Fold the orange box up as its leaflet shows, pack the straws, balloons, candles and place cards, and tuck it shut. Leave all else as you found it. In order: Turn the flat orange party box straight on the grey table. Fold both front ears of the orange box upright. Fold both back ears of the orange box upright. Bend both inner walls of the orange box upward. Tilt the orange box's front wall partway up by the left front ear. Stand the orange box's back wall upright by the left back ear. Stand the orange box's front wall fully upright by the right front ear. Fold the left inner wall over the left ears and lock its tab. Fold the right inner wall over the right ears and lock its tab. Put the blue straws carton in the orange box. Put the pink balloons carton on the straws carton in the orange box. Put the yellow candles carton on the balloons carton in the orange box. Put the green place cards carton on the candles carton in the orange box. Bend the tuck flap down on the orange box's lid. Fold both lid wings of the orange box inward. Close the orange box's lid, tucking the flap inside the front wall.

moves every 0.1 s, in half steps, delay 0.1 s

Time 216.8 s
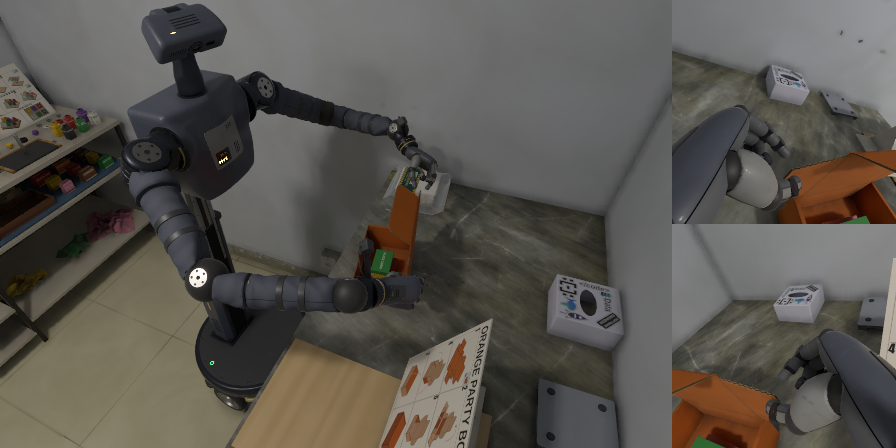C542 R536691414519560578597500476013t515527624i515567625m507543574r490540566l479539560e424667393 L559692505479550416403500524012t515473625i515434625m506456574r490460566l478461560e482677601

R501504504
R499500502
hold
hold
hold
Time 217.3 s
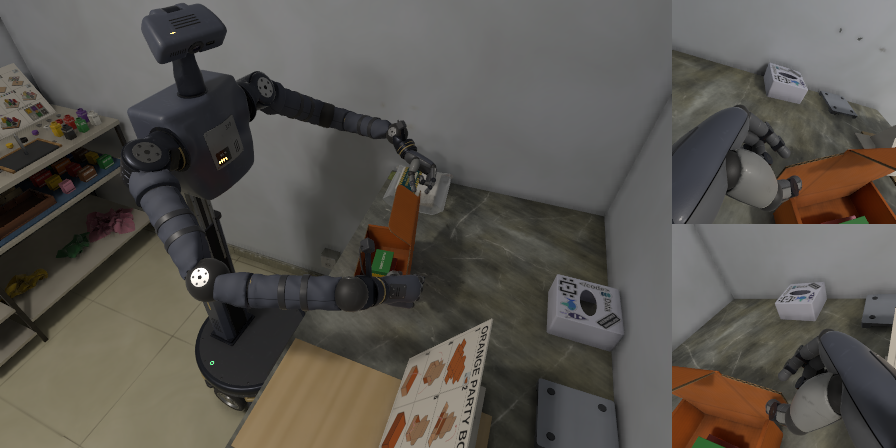C542 R536692415520560578597499476013t515527624i515567625m507543574r490540566l479539560e424667394 L558693504479550416403500524012t515473625i515434625m506456574r490460566l478461560e482677601

R502504507t499505500i500495500 L499504491t500493500i500505500
R504510514 L495510484
R504516518t500505500i500495500 L494512479i500506500
R502514518t500505500i500495500 L496510482t500495500i500506500e504502493
R501508511t500505500i500495500 Lt500495500i501506500
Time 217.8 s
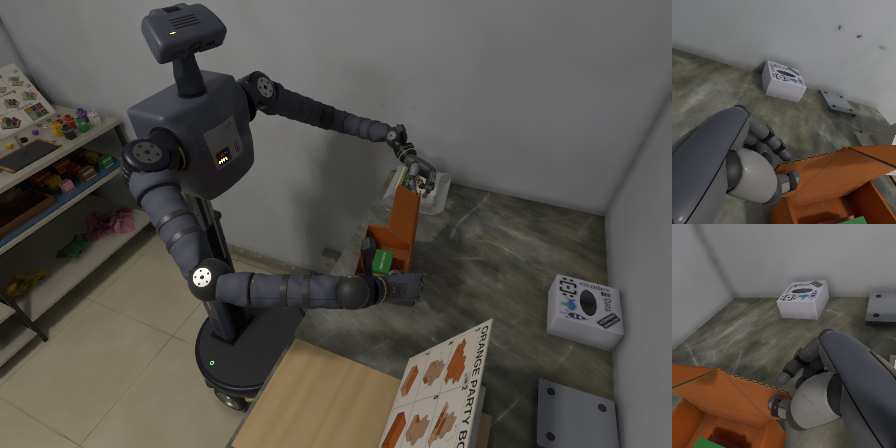C542 R537695419520560578597499476004t515533625i515561626m507543574r490540566l479539560e425668395 L557695500479550416403500524002t515465625i516441626m506457574r490460566l478461560e483678599

R501502504t500505500i501494500 L499502497t500495500i501506500
Rt500505500i501494500 Lt500495500i501506500
Rt500505500i501494500 Lt500495500i501505500
Rt500505500i500495500 Lt501494498i501507498l501500499
R498500499499502502500t501504498i501496498 L500500500500496500500t501488495i502512494m500500497r500500497l501500497
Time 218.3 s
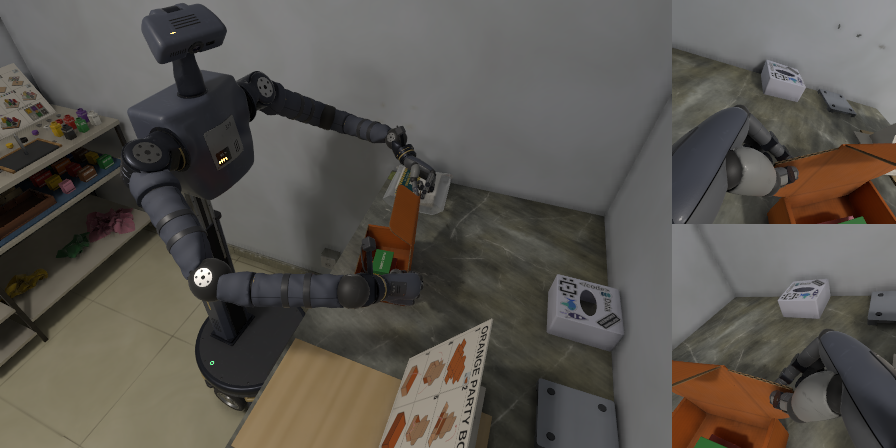C542 R537695419520560578597499476000t515539625i516554626m507543574r490540566l479539560e425669395 L557695500479550416403500524000t515461625i517447626m506457574r490460566l478461560e483678599

R496502501499516502500t501510496i502489496m500500498r500500498l500501498 L496502501500484500500t502482492i503516492
R493502502502530501500t502516493i503485493m500500497r500500497l501500497 L491502501500472500500m500500497r500500497l501500497
R489500502503536499500t502519492m500500497l501501497 L485498501498466499500t502482493i502518493m500500497r500500497l501499497
R488500504503536499500m500500497r500500497l501501497 L484496499496464499500t500483494m500500497
R485500506503536497500t502517494i502485493m500500497r500500497 L486498497496464499500m500500497r500500497l500500498
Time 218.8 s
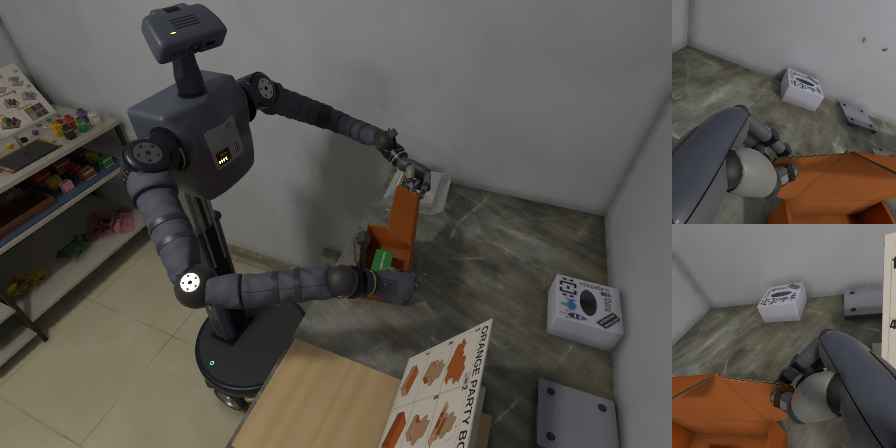C542 R536695419538560571588500453000t515541623i518553626m507543571r490540563l479540556e416668389 L555695500500549413400500500000t514459624i516447626m506456569r490460561l479460555e478681602

R484500509506536496500t502514495m500500497l500500498 L485500499498464499500t504483494m500500497r500500497l500500498
R482500515508536496500m500500497r500500497l500500498 L480500497497462501500e446574452
R481500519506536496500 L476500496496462501500m500500497r500499498l500499498
R480500523506536494500t503513495i501482492m500500497r500501497l500501498e478566535 L473500493496462499500
R481502525507536492500 L470502490496464499500m500500497r499499499
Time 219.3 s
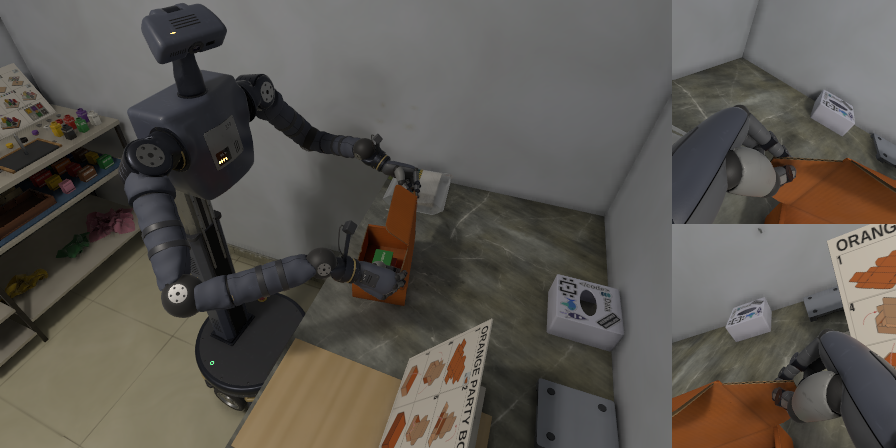C542 R532695422562555556568500426000t514543623i521554626m507543566r490540559l479540553e408679392 L551695500530547417406500466000t513458624i516446626m506456565r491459558l479460552e463700589

R482502528507536492500t504511496m500500497r500501498l500501498 L468502483496464499500
R482502534507534492500i492482491m500501498r500501498 L467504478495464496500t505484494m500499498r499499499l500499499
R483502543508534490500t505509497i491481491 L464504469495464496500e440542402
R487504551506534489500 L463502460494466498500e455528409
R493506557506530489500t510509497i497481491m500501499r499502499 L466500450494472498500r500498499e477516425
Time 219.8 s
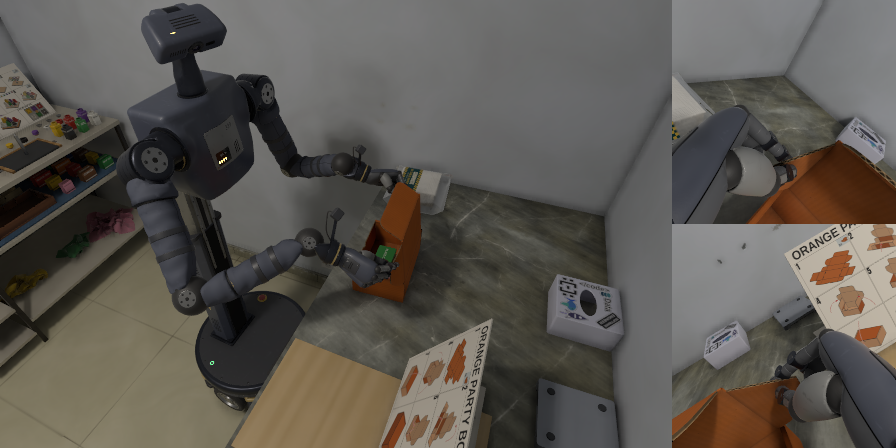C542 R527695429581546536540500408000t510545622i520554626m507544563r490542556l478541551e406696408 L544695496557543430423500437000t515459625i516446626m506455562r490458557l478459551e448712566

R497506560505524491500 L468504445497478497500e492508442
R491514556502516494500t513509497i500481492 L464512452499488497500e499502472
R481524549501508496500 L459522465498498499500t497485494e499500504
R471534535t505515494i499480491 L455532483e495500528
R465538528i492478489 L455540491499504502500e485500533
